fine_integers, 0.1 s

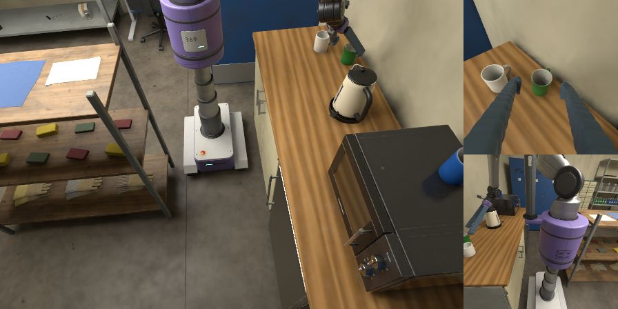R 198 777 1038, -44 51 -74, 76 65 -1, 118. Camera 1406 129 1933, -56 0 -83, 8 100 -5
19803,77721,103809,-10219,-22130,-3884,11826

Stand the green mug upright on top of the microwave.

18648,79025,101823,-10229,-22126,-3896,11825
